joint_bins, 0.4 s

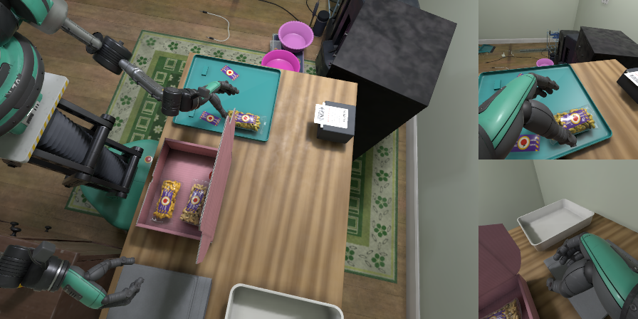R joints -10 27 22 133 27 -69 69, 459 -338 1044, 54 46 -71, 66 -76 1, 34, tips 15 22 125, 21 71 125, 4 71 125, -12 72 122, -28 74 109. L joints 25 12 -31 97 -32 -95 126, 570 204 948, 68 0 -74, 0 -100 -1, 92, tips 15 6 125, 21 -100 126, 4 -100 125, -13 -100 121, -28 -100 104. Torso joints 333. Base. Camera 679 -238 1703, -5 32 -95, 98 21 2

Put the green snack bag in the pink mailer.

128 128 128 128 128 128 128 92 128 128 128 128 128 128 128 128 128 128 128 128 128 128 128 129 130 127 104 135 161 129 237 128 128 128 128 130 128 128 129 128 128 130 128 127 128 128 128 128 128 128
